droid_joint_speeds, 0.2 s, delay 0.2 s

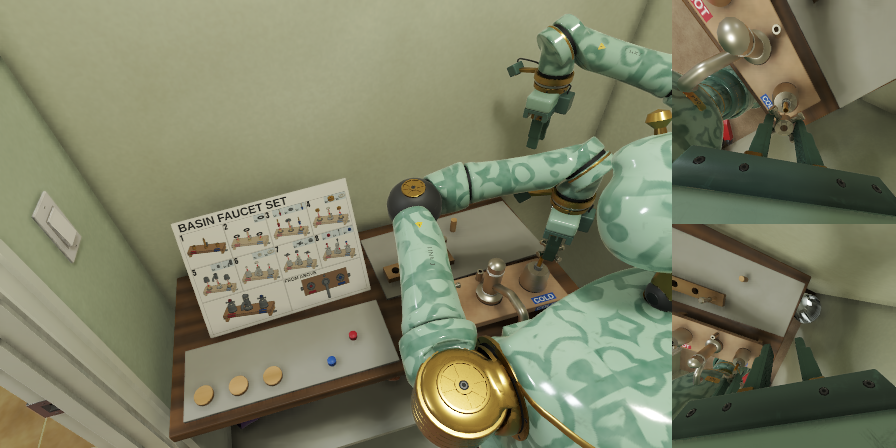R joints 123 26 -94 71 -119 130 -37, 565 -173 1140, 0 -1 -100, 59 -81 1, 32. L joints 107 -6 -84 95 -121 117 109, 355 -105 1023, -1 0 -100, 72 -69 -1, 29. Torso joints 280. Base. Camera -97 381 1675, 71 -9 -70, -23 -97 -10

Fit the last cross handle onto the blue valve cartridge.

[0.00, -0.01, 0.00, -0.01, 0.00, 0.00, 0.00, 0.71, -0.05, 0.09, -0.02, 0.08, -0.03, -0.07, -0.03, 0.83, 0.000, 0.000, 0.000, 0.00]
